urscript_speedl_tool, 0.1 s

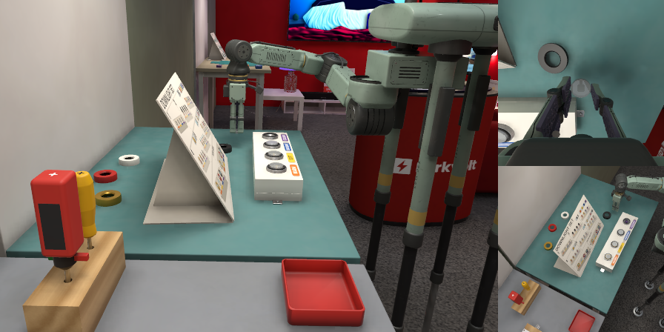R -32 341 1340, -1 100 1, 0 -1 100, 34. Base. Camera 413, 1 34 94, 100 -3 0

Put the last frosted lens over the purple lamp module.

speedl(in_tool([-0.144, -0.117, -0.101, 0.00, 0.00, 0.00]), a=5)
rq_move(194)
set_base([0.000, 0.000, 0.00])
